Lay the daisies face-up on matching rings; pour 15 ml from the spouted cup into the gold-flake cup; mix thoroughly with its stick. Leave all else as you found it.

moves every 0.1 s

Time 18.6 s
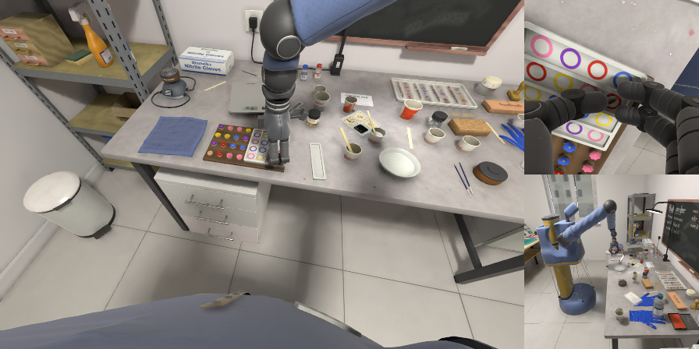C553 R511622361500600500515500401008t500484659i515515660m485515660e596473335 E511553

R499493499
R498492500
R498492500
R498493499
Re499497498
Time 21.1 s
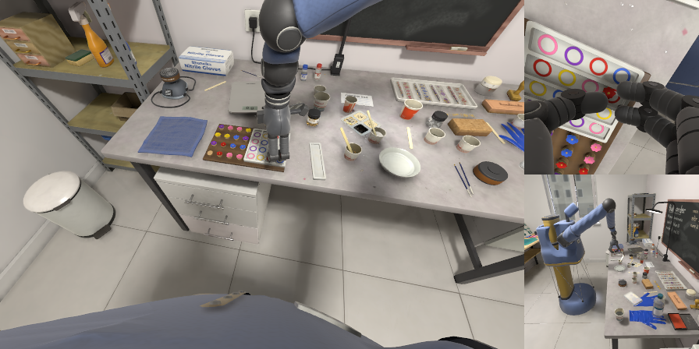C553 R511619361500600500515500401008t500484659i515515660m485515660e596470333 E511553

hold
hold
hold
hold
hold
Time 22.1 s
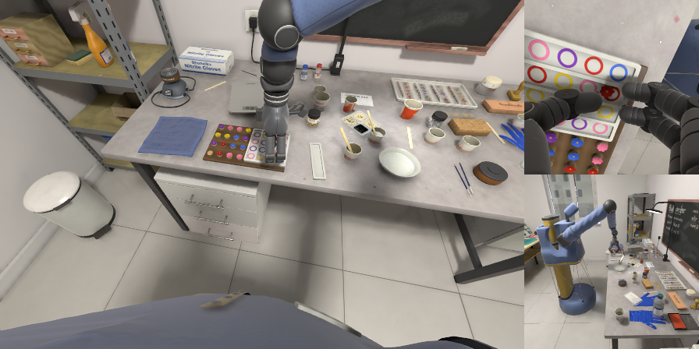C553 R510619360499600494500494400020t500478659i515520660m485520660e597473334 E511553

R495502498493516500500
R495504498493515500500
R496507499495510500500e501514508
R497509499497505500500e500509506
R498507498
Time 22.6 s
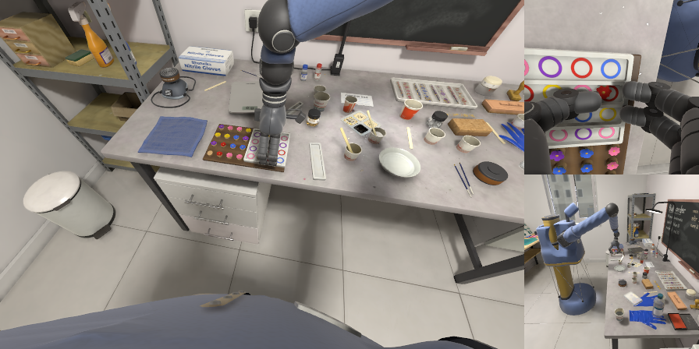C553 R508623359497599484481484403021t500477659i515521661m485521661e598480338 E511553

R499504498
R499502497
R498501497
R498500497
R498500496
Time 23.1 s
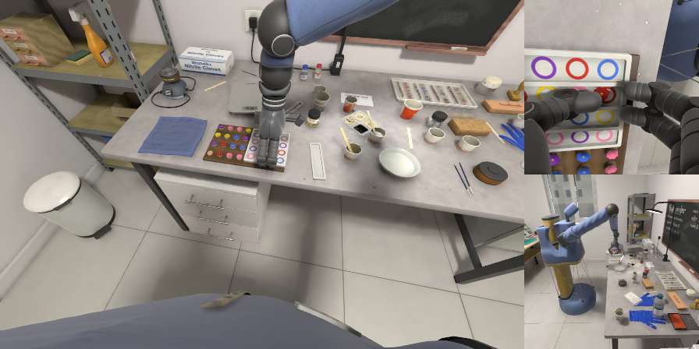C553 R508624359497599485481484403021t500477658i515521661m485521661e598481339 E511553

R499499496
R499499496
R499498496
R499496497
R499491499
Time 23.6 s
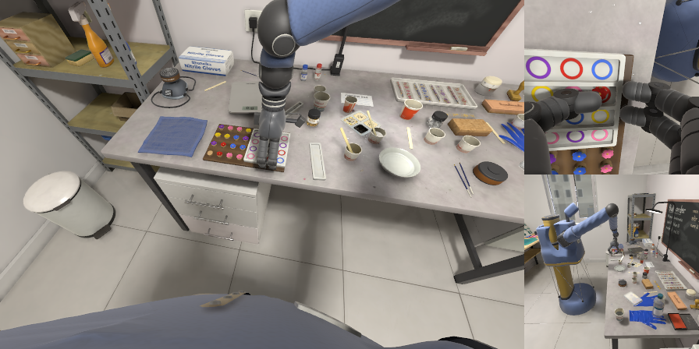C553 R508623357497599485481484403021t500477659i515521661m485521661e598480339 E511553

R499488499
R499486499
R499486500
R498491500
R498496499
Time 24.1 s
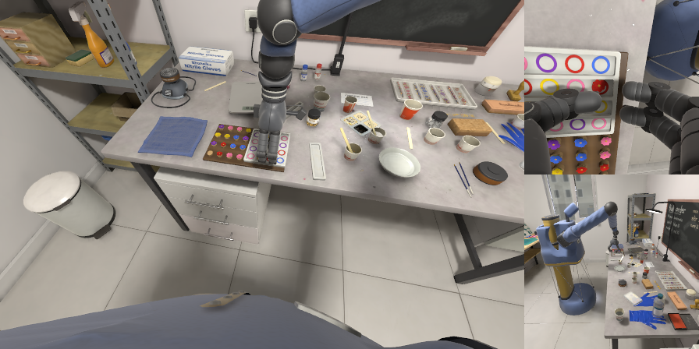C553 R508618357497599485481484403021t500477659i515521661m485521661e599477336 E511553

hold
hold
hold
hold
R494499502501500500500
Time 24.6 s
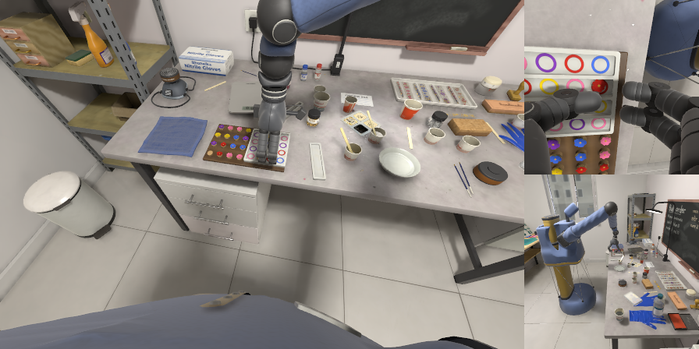C553 R507618357497599485481484403021t500477659i515521661m485521661e599477336 E511553

R486500505501498500500e487500504
R475501508502496500500e474500508
R465501512503495500500e466501510
R459501515504494500500
R457501516505493500500
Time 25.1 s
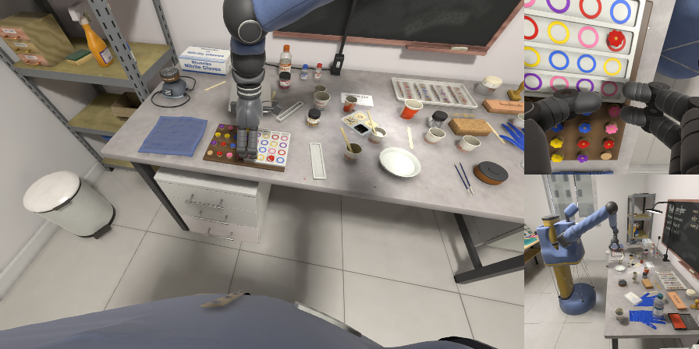C553 R491618364498599489490489401021t500477659i515521661m485521661e584476340 E511553

R457501516505493500500
R457501515505493500500e456502507
R456501516505493500500e455501505
R457501516505493500500e457503504
R461502514504493500500
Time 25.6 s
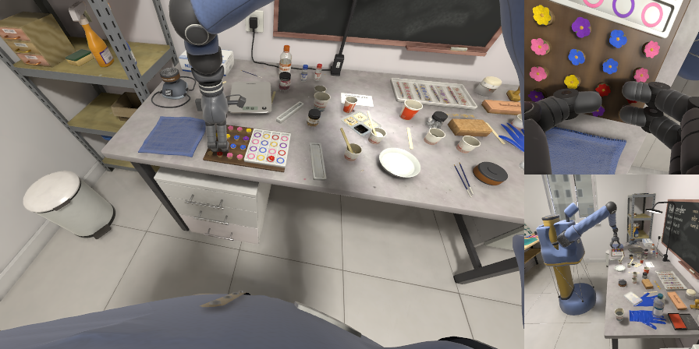C553 R468620373500600497504497400021t500477659i515521661m485521661e559477344 E511553

R466503512504494500500
R478507508
R491511503
R498510501501500501500
R500508499
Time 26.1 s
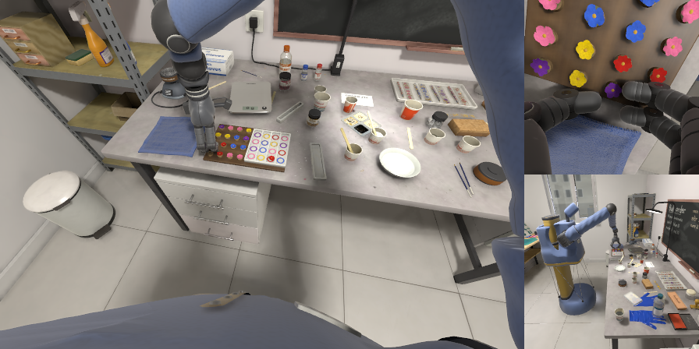C553 R460624377500600500508500400021t500477659i515521661m485521661e549482345 E511553

hold
hold
R500499499
hold
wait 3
R501499499
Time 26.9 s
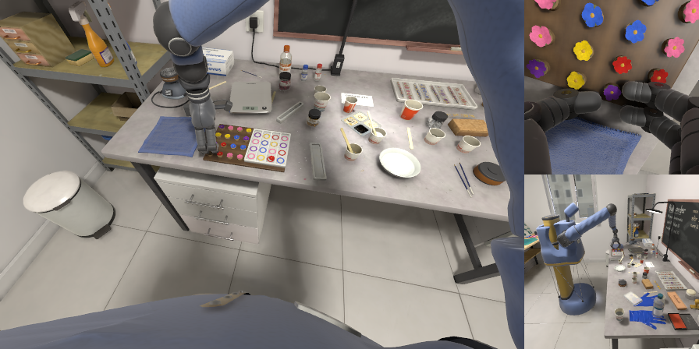C553 R460626377500600500508500400021t500477659i515521661m485521661e549482346 E511553

hold
hold
hold
Rt500506500i500494500m500494500
hold
Rt500505500i500494500m500494500
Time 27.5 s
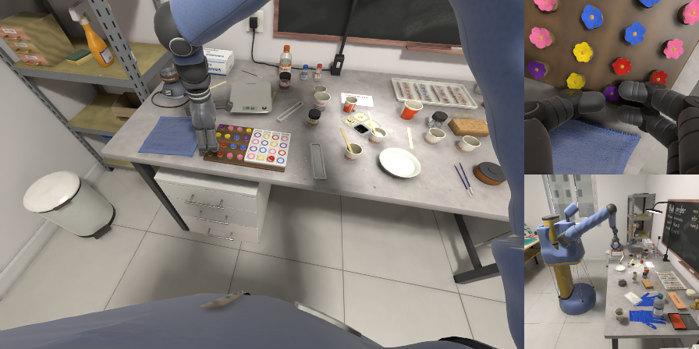C553 R460626377500600500508500400013t500481659i515517661m485517661e549482346 E511553

Rt500499499i500499499m500499499
Rt500500499i500498499m500499499
hold
Ri500498499
Rt500501500m500499500
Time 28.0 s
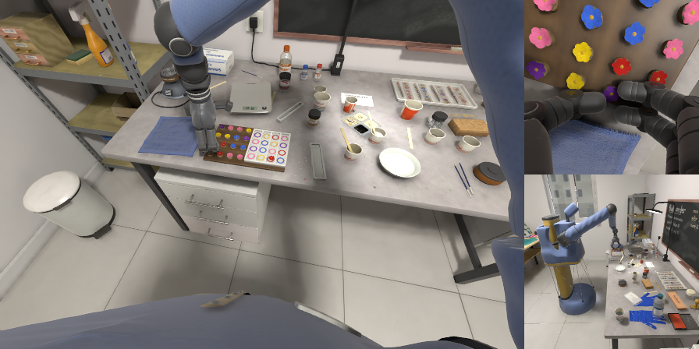C553 R460626377500600500508500400010t500482658i515516660m485515660e549482346 E511553

hold
Rt500501500
Ri500497499m500499500
Rt500501500
hold
